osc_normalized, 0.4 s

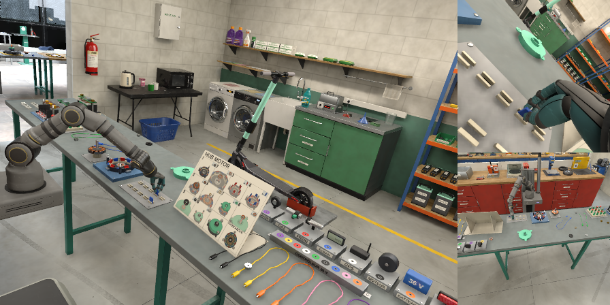R 535 -265 34, 0 0 -100, 100 2 0, 0, tips 13 33 104, 20 46 106, 5 46 105. Base. Camera -276 -1400 773, 70 62 -34, 69 -70 15

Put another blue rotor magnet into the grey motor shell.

[-0.020, 0.133, 0.366, 0.004, -0.007, -0.028, 1.00, 0.003, 0.010, -0.006, -0.003, -0.007, -0.006, -0.001, -0.007, -0.002, 0.000, 0.000, 0.000]
